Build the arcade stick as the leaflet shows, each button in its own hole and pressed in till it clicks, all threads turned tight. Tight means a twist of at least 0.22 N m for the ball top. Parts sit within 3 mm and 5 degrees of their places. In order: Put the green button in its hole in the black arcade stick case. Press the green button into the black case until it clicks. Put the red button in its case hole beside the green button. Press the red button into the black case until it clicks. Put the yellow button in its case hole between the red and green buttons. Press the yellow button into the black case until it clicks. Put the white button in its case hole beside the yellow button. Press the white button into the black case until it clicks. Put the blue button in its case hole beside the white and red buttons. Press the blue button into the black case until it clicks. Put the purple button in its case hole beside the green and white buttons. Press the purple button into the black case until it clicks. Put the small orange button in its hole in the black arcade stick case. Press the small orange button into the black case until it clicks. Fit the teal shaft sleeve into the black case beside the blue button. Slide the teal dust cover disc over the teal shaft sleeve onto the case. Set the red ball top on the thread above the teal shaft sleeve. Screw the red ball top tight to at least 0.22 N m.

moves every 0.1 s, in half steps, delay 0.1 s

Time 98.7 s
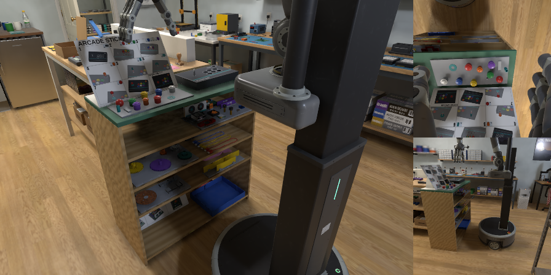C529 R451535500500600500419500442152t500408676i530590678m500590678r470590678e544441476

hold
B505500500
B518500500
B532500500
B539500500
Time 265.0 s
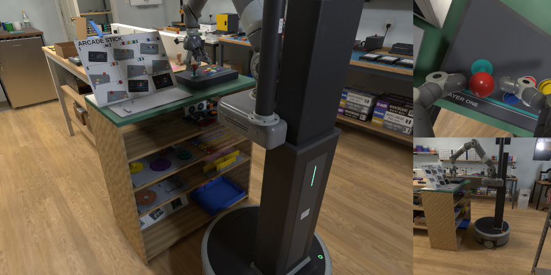C529 R483595605500600501530499595041t500466658i530622659m500531661r470623658e521482525

R500500500498394500500
R500500500500396500500r500502498
R500500500500398500500
R500500498498398500500
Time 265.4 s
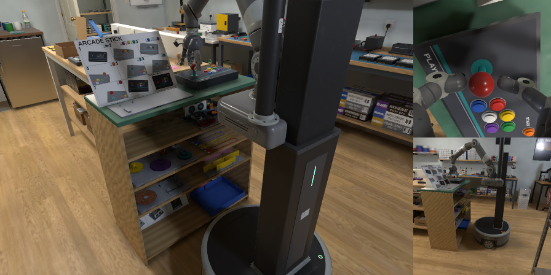C529 R483595604500600501451500587041t500466658i530622659m500531661r470623659e526482527

R500500500498402500500r500503497
R502500500500434500500
R500500500500476500500
R500500500
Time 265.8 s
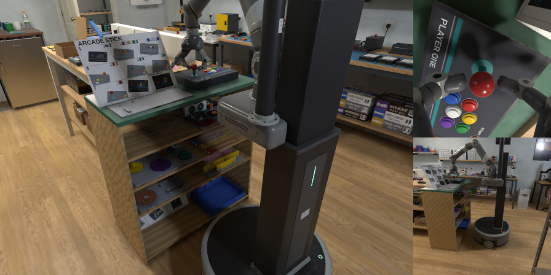C529 R483595604500600500410500544041t500466658i530622659m500531661r470623659e530482530

hold
Rt500503500i500503497m500497500r500502498
Rt500506500m500494500
hold
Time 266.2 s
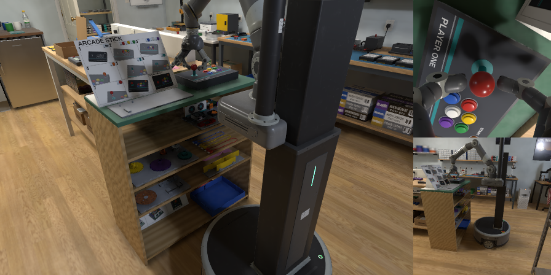C529 R483595605500600500411500545039t500468658i530622660m500530661r470622659e530482530

Ri500503497m500494500
Rt500499500
Rt500502498i500502498m500492496r500502498
Rt500508495i500499501m500484491r500498501
Rt500512494i500495504m500479488r500494505
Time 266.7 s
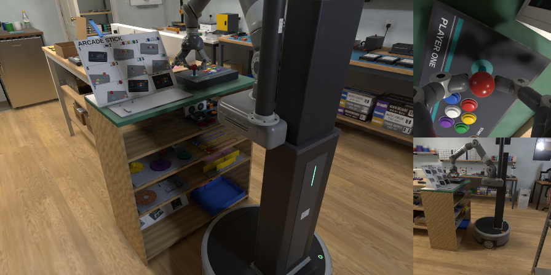C529 R483595605500600500411500545031t500471658i530621660m500525661r470621660e530482530

R500498500500502500500t500510495i500492506m500483491r500493506
R500498500500534500500t500510497i500492506m500483493r500494504
R502496500500574500500t500509497i500492506m500485494r500495504
R500496500502596500500t500508498i500492505m500487495r500495503
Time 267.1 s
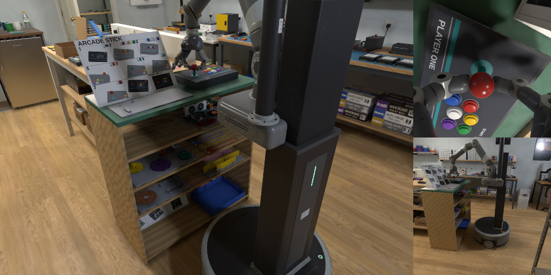C529 R483595605501600500416501554027t500472657i530614666m500523659r470613667e530482530

R500498500502600500500t500506498i500494504m500488495r500494504
R500498498500600500500t500505498i500497501m500490496
R500500500500600500500t500504499i500496502m500492497r500495503
R500498500500600500500t500503499m500493497
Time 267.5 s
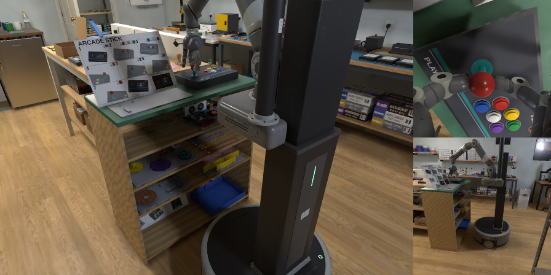C529 R483595605500600500485500599028t500472657i530606671m500523660r470606672e524482526

R500498498500600500500i500494503m500494497
R500500500502600500500t500503499i500495503m500494497r500498501
R498500500502598500500i500496502m500495498
R498500500500598500500i500497501
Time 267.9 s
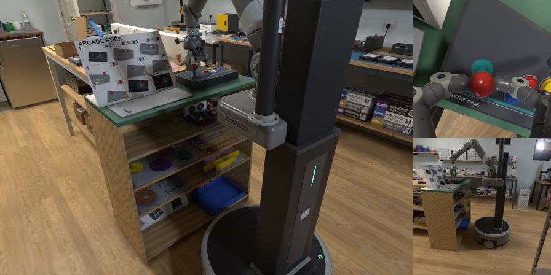C529 R483595605500600500551500586029t500472658i530601674m500524660r470603673e520482524

R498498500500600500500m500494497r500499500
R498498500500600500500t500504499i500498501m500493497r500498501
R500500500500600500500i500497501r500498501
R500500500500600498500m500492497r500497501
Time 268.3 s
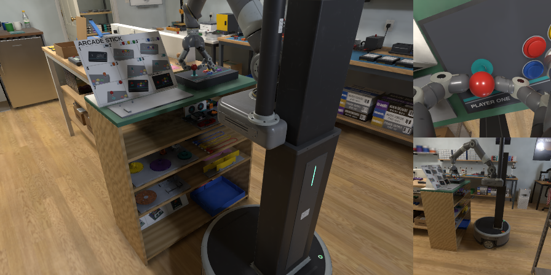C529 R483595604499600500597501526029t500472658i530597675m500524660r470601674e515483521

R500498500500598498500e477508489
R498498502500598500500r500498501
R500500502500600500500r500496501
R500500502500600498500
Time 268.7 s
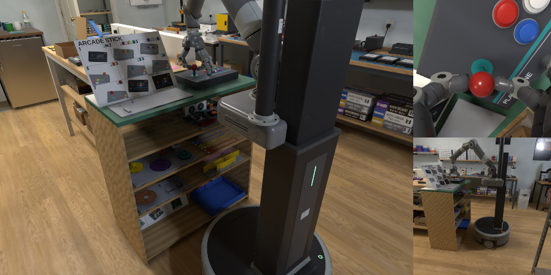C529 R483595604499600499587500451029t500472658i530594676m500524661r470598675e510485519

R500498502500598498500
R500498502502566500500
hold
R500498500500502500500t500503499m500493497
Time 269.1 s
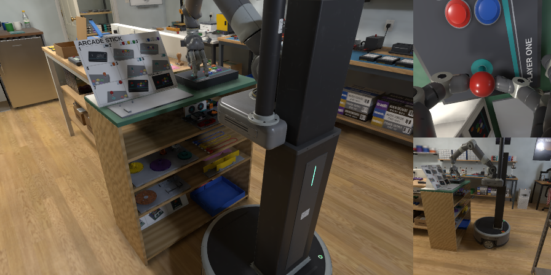C529 R483595604500600500538500408029t500472658i530594676m500525661r470594676e503488516

hold
Rt500502499m500494497
Rt500501500m500497499
R500500502500498500500t500499500m500501500
R500500502500486498500t500498500m500502500
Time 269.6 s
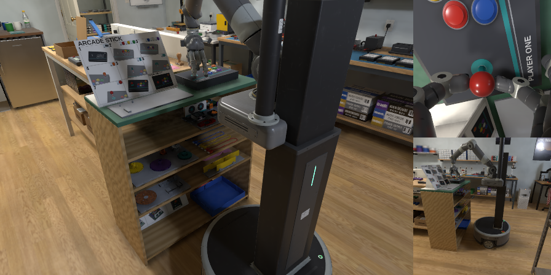C529 R483595604499600500537500407029t500472658i530594676m500525661r470594676e503488515

R500500500500472498500t500497500m500503500
R500500500500442500500t500495500m500503500
R502500500498410500500i500513494m500505499r500512494
R502500500498396500500i500517491m500503499r500517491
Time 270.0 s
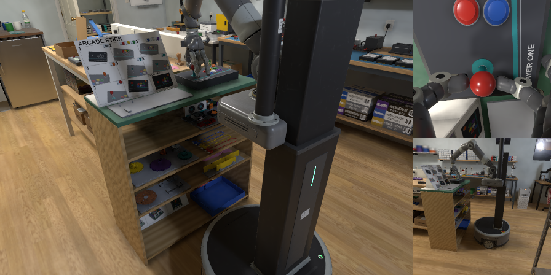C529 R483595605500600500559500419035t500470658i530594676m500528661r470594676e505487516

R500500500500394502500i500517490r500521488
R500500498500394502500i500516489r500515490
R500500498500394500500i500514489r500512491
R500500500500394500500i500511492r500509493
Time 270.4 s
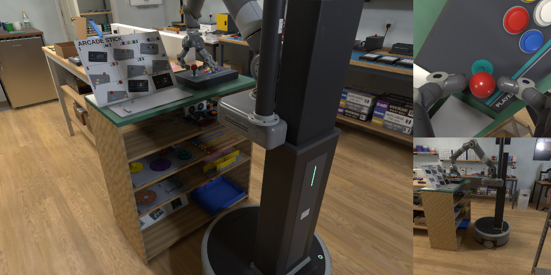C529 R483595605500600500599500488041t500467658i530613666m500531660r470614665e512484520

R500500500498392500500i500506495
R502498500498394500500r500504497
R500498500500394500500i500501499
R500500500500394502500r500501499
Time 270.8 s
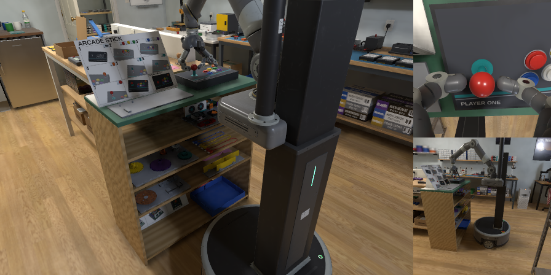C529 R483595605500600500576500565041t500466658i530624658m500531660r470623658e518483523

R500500500500394502500
R502500500500394500500
R500500500500394500500
R500500500498394500500
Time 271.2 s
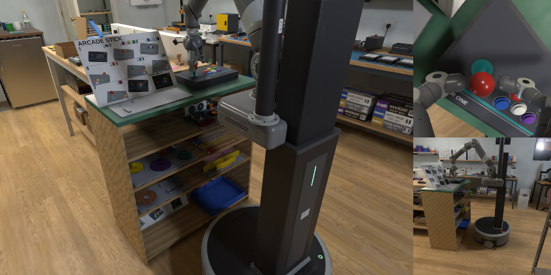C529 R483595605500600500503500600041t500466658i530624657m500531660r470624657e524482526

R500500500498398500500
R500500500500400500500
R500500500500398500500
R500500500500426500500
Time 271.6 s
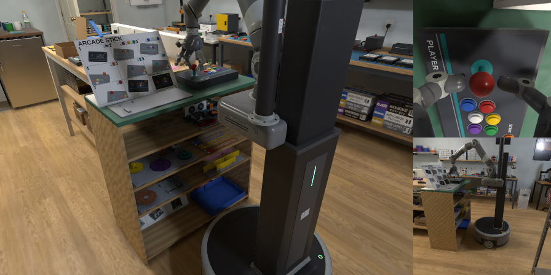C529 R483595605500600500430500572041t500466658i530625657m500531660r470624657e529482529

R500500500500468500500
hold
hold
Rt500502500m500499500
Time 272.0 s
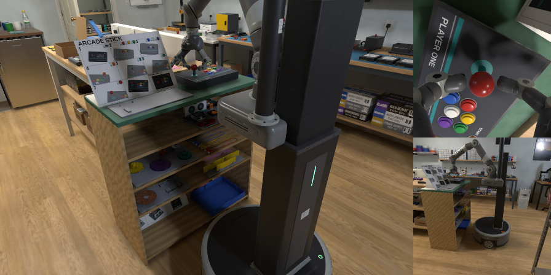C529 R483595604500600500410500544041t500466658i530625657m500531660r470624657e531482530

Rt500506500m500495500
hold
Rt500505500m500495500
Rt500500499m500496500
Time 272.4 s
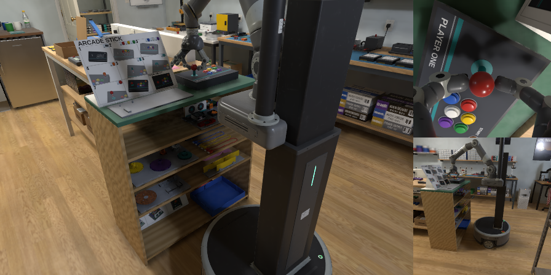C529 R483595604500600500410500544033t500471658i530625657m500527660r470624657e530482530

Rt500502498i500498502m500493497r500498502
Rt500509495i500493506m500484492r500494505
Rt500514493m500477487r500493506
Rt500512494i500492506m500480489r500492506
R502498500500526500500t500513495i500492506m500481491r500492506
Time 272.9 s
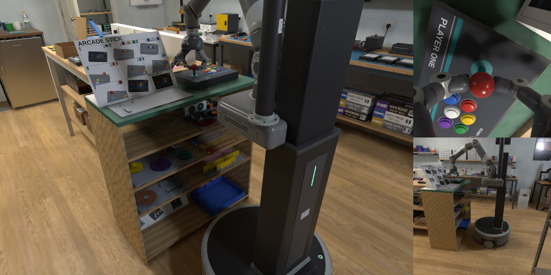C529 R483595605500600500410500544028t500472657i530620661m500523659r470620661e530482530

R502498500500568500500t500511496i500492506m500483492r500492506
R500498500500594500500t500509497i500492505m500485494r500492505
R500498500500600500500t500508497i500492505m500487494r500492505
R500498500500600500500t500507498i500492505m500488495r500492505
